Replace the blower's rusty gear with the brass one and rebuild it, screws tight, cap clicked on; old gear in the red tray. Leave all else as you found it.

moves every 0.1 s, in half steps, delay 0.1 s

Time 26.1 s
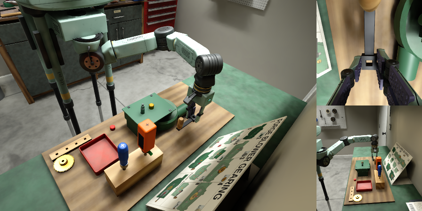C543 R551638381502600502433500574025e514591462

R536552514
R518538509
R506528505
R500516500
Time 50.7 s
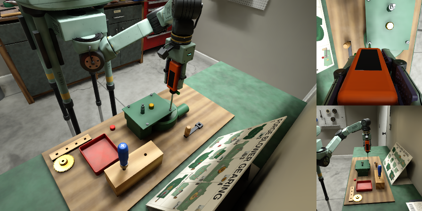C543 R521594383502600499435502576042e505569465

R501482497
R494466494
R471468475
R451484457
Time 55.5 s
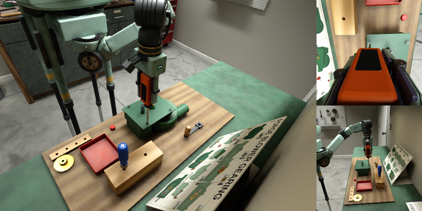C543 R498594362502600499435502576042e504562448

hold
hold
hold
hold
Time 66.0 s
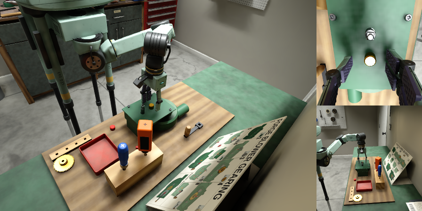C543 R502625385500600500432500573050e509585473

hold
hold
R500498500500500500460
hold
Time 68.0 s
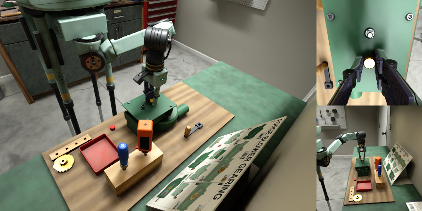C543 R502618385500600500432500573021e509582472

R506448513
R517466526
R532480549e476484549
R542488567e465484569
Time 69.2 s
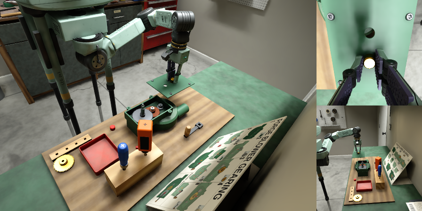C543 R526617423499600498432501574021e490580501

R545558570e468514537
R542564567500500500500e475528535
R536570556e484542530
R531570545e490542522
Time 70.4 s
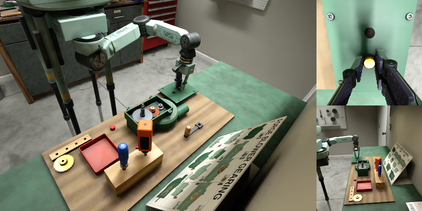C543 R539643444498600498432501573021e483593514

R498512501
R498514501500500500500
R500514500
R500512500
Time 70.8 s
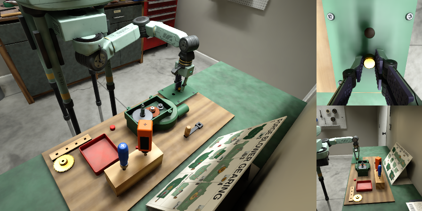C543 R539647444500600499432501573021e482595514

hold
R500504500500500500519
hold
hold
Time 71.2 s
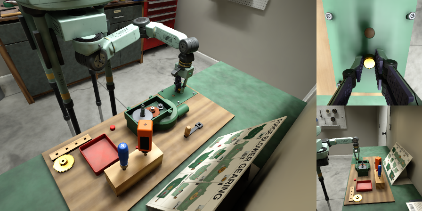C543 R539648444499600499432501574025e482595514

R500500500
hold
hold
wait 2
R493480490500500500495
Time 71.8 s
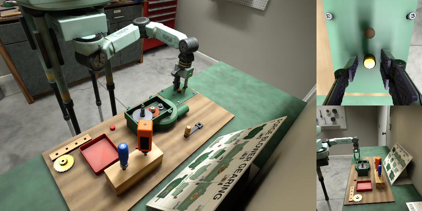C543 R539648444500600498432501573040e482595514

R482460474
R467446454
R456444438
R450446426
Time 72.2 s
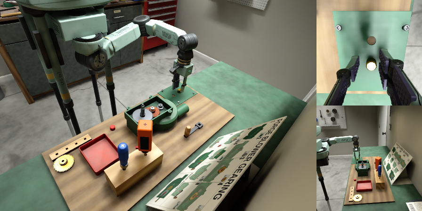C543 R536642439500600498432501573035e483591512

R445450419
R443454417500500500500
R440456416
R442458415
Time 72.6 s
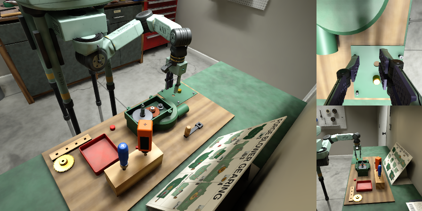C543 R523629420500600499432501573035e490581502

R442458415501500502500
R440458414
R440462416e533472431
R442462415e540486425
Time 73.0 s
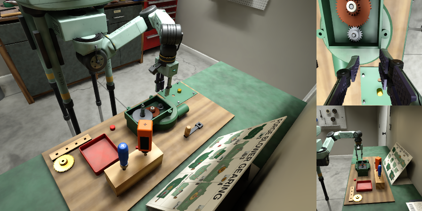C543 R512622405500600500432500573035e495574492

R442462415e532478421
R443464419500500500500e531484417
R447468424e531494417
R458474438e522494430
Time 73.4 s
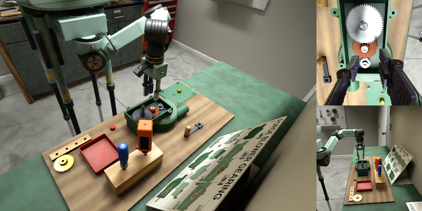C543 R498613385500600500432500573035e504570471

R470482457
R483490478
hold
R502500499
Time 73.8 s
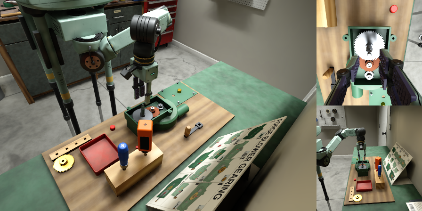C543 R493610377501600500432500573035e505568464

hold
R500504500
R500524500
R500546500
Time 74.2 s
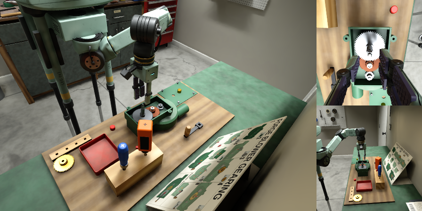C543 R493610377500600500432500573035e505568465

R500558500
R500556500
R500546500
R500534500
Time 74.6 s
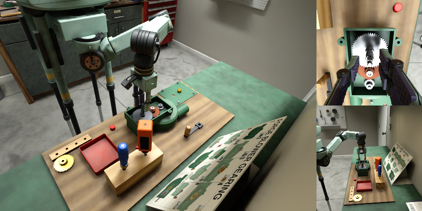C543 R493622377500600500432500573035e507573465

R500518500
hold
hold
R500500500500500500465
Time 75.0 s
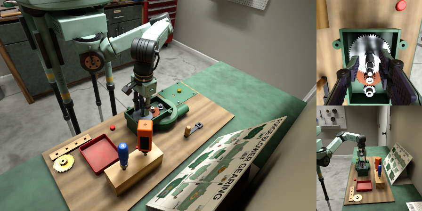C543 R493625377500600500432500573035e508574466

hold
hold
hold
hold
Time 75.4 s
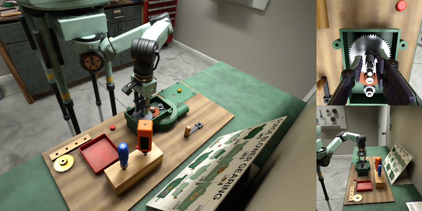C543 R493625377500600500432500573016e508574466

hold
hold
hold
hold
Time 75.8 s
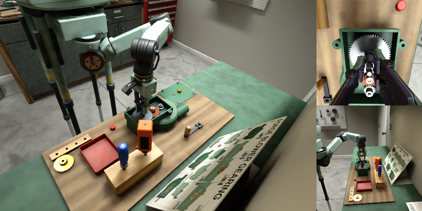C543 R493625377500600500432500573015e508574466

hold
hold
hold
R500488500
R500476500
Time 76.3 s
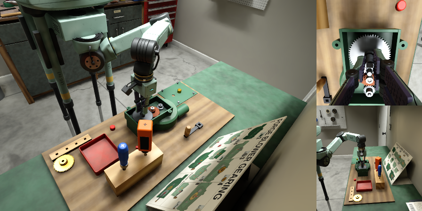C543 R493625377500600500432500573014e508574465

R500458500
R502448499
R515450493
R529460485
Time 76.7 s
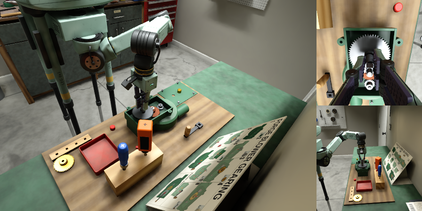C543 R493617377500600500432500573014e506571465

R553472469
R577482457
R591498451
R595514448
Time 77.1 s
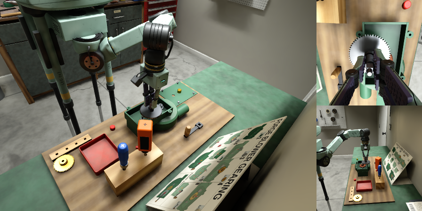C543 R504612371500600500432500573014e508570459

R584538453
R570558462
R549580474
R531592484
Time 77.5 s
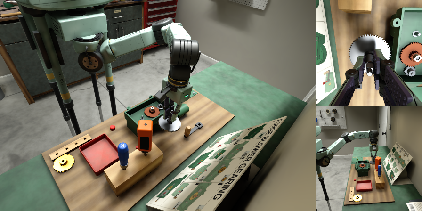C543 R523621361500600500432499573014e512578448

R512582492
R503564497
R500542500
R501530502
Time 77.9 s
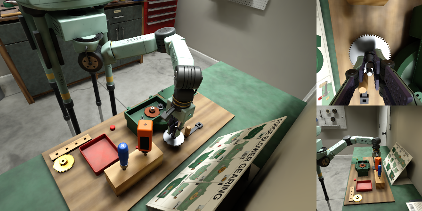C543 R525637359500600500432500573014e514585449

R500512500
R498504501500500500521
hold
hold
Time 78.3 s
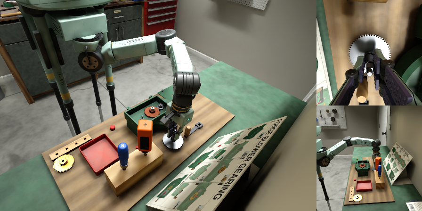C543 R526640359500600500432500573015e515586449

hold
hold
hold
hold
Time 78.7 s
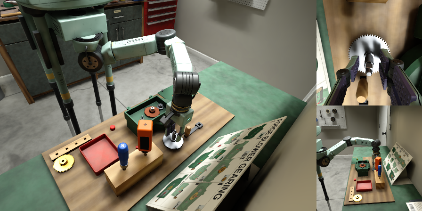C543 R525640359500600500432500573036e515586449

hold
R500474500
R500446500500500500497
R497432503
R492434509
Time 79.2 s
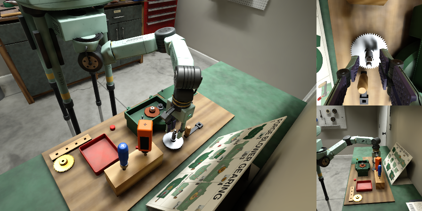C543 R525633359500600500432500573033e514584449

R479444525
R465452542
R448462562
R436474576
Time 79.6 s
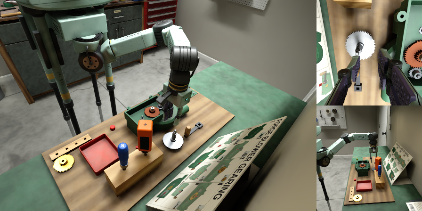C543 R520622366501600500432501573033e512578453

R431484582e476484583
R436488578e474486577
R449492560
R463498543
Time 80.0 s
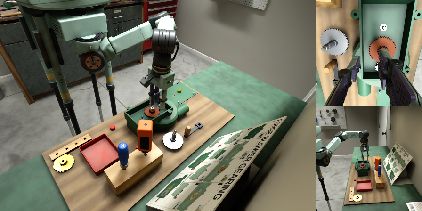C543 R507618382501600499432501573033e507574469

R480500523
hold
hold
hold
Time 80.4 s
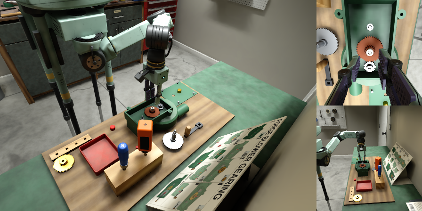C543 R503618386500600500432500573033e505574475

R500518500
R500536500
R500542500
R500540500
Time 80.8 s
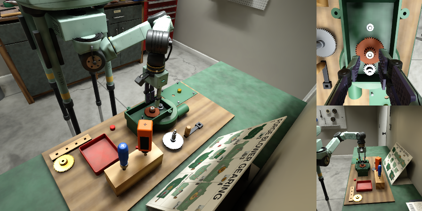C543 R503624386500600500432500573032e506577475

R500532500
R500526500
R500514500
hold
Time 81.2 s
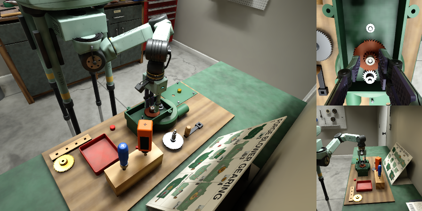C543 R503629386500600500432500573032e506579476

hold
R500500500500500500468
hold
hold
hold
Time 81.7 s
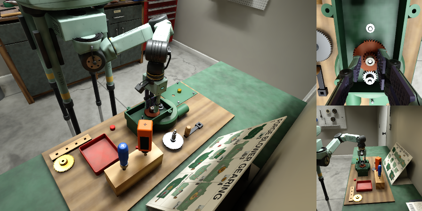C543 R503629386500600500432500573025e506579476

hold
R500500500
hold
hold
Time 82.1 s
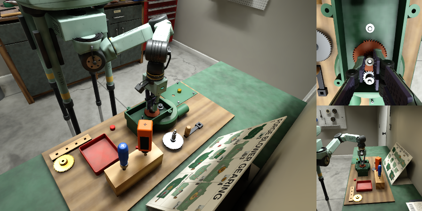C543 R503629386500600500432500573014e506579476

hold
hold
hold
hold
R500486500
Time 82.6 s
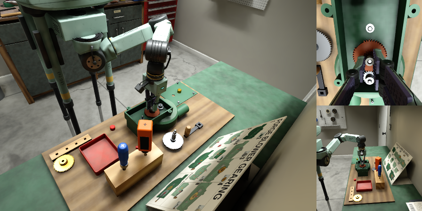C543 R503629386500600500432500573013e506579476

R497472499
R484458497
R467450496500500500500
R448440489
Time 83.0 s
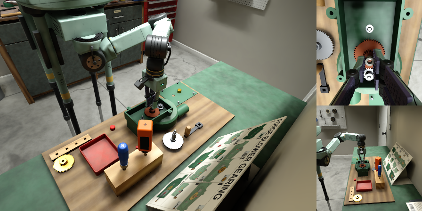C543 R502624386500600500432500573013e506577475

R433434481
R427438473e500470454
R427448466e509484441
R435468459
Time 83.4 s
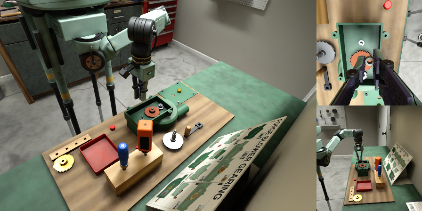C543 R487610381501600500432501573013e505568466

R446490454
R462518451e520514435
R473542448e527534433
R488568449
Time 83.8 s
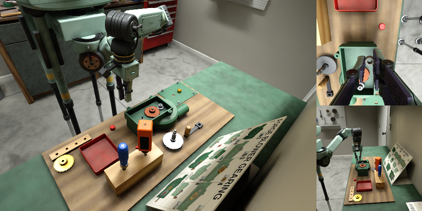C543 R477609372500600500432500573013e508569452

R496584453
R503592463
R509600468
R509600476
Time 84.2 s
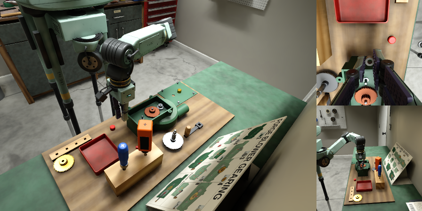C543 R476627362500600501432499573013e512576444

R508592485
R506576494
R504554499
R502538499
